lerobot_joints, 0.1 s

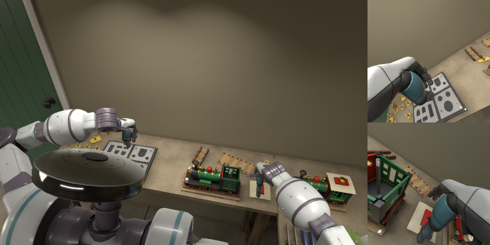R joints 61 88 -47 115 60 -47 39, 634 -498 63, 1 0 -100, 100 0 1, 113, tips 21 -8 153, 34 125 155, 10 124 155. L joints 107 55 -67 135 61 -95 73, 599 149 253, 0 0 -100, -100 1 0, 17, tips 21 -39 153, 33 -77 154, 9 -77 155. Torso joints 442. Base. Camera -212 -284 1115, 75 15 -64, 21 -98 1
{"right_j1.pos": 61.2, "right_j2.pos": 87.7, "right_j3.pos": -47.3, "right_j4.pos": 115.5, "right_j5.pos": 60.0, "right_j6.pos": -47.4, "right_j7.pos": 38.6, "right_grip.pos": 95, "right_thumb_x.pos": 20.8, "right_thumb_y.pos": -8.2, "right_thumb_z.pos": 153.4, "right_index_x.pos": 33.7, "right_index_y.pos": 125.1, "right_index_z.pos": 155.2, "right_middle_x.pos": 9.6, "right_middle_y.pos": 124.4, "right_middle_z.pos": 155.0, "left_j1.pos": 107.5, "left_j2.pos": 54.9, "left_j3.pos": -66.9, "left_j4.pos": 134.6, "left_j5.pos": 60.7, "left_j6.pos": -95.4, "left_j7.pos": 72.6, "left_grip.pos": 15, "left_thumb_x.pos": 21.0, "left_thumb_y.pos": -39.4, "left_thumb_z.pos": 153.2, "left_index_x.pos": 33.4, "left_index_y.pos": -76.9, "left_index_z.pos": 154.3, "left_middle_x.pos": 8.9, "left_middle_y.pos": -77.2, "left_middle_z.pos": 154.7, "t1.pos": 442.5, "forward.pos": 0.0, "left.pos": 0.0, "turn_left.pos": 0.0}

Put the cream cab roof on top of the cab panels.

{"right_j1.pos": 60.8, "right_j2.pos": 87.7, "right_j3.pos": -47.5, "right_j4.pos": 115.4, "right_j5.pos": 59.3, "right_j6.pos": -46.8, "right_j7.pos": 39.0, "right_grip.pos": 94, "right_thumb_x.pos": 20.9, "right_thumb_y.pos": -7.4, "right_thumb_z.pos": 153.5, "right_index_x.pos": 33.7, "right_index_y.pos": 125.0, "right_index_z.pos": 155.2, "right_middle_x.pos": 9.5, "right_middle_y.pos": 123.8, "right_middle_z.pos": 155.0, "left_j1.pos": 107.5, "left_j2.pos": 54.9, "left_j3.pos": -66.9, "left_j4.pos": 134.6, "left_j5.pos": 60.7, "left_j6.pos": -95.4, "left_j7.pos": 72.6, "left_grip.pos": 15, "left_thumb_x.pos": 21.1, "left_thumb_y.pos": -39.1, "left_thumb_z.pos": 153.2, "left_index_x.pos": 33.4, "left_index_y.pos": -77.0, "left_index_z.pos": 154.2, "left_middle_x.pos": 8.8, "left_middle_y.pos": -77.1, "left_middle_z.pos": 154.7, "t1.pos": 442.5, "forward.pos": 0.0, "left.pos": 0.0, "turn_left.pos": 0.0}
